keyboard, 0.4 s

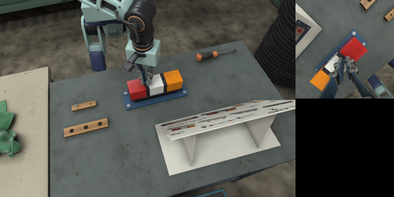R -29 604 432, 0 100 0, -96 0 26, 8. Camera 720, -3 86 50, 100 4 0

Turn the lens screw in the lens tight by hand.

> e47 x8
